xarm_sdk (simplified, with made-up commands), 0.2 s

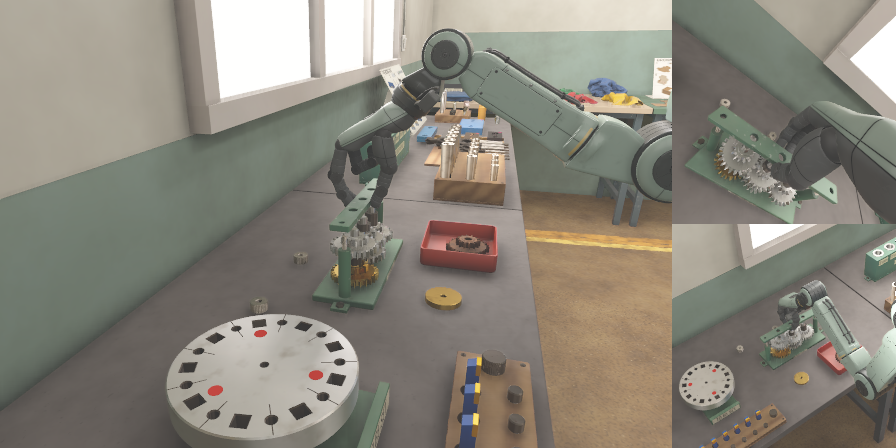R 635 24 138, 0 0 -100, 100 3 0, 25, tips 20 35 148, 30 79 150, 9 79 150, -14 51 67. Base. Camera 417 767 395, 32 -87 -37, -94 -34 -1
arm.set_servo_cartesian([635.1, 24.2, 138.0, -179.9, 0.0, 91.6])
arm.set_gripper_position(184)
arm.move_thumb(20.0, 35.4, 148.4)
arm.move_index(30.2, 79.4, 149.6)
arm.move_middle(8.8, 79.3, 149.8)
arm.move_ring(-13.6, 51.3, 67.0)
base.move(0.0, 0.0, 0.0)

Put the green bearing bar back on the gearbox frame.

arm.set_servo_cartesian([634.5, 23.8, 132.9, -180.6, 0.3, 92.6])
arm.set_gripper_position(73)
arm.move_thumb(22.8, 67.5, 136.0)
arm.move_index(28.8, 64.2, 144.9)
arm.move_middle(7.7, 63.0, 143.2)
arm.move_ring(-13.6, 50.9, 67.7)
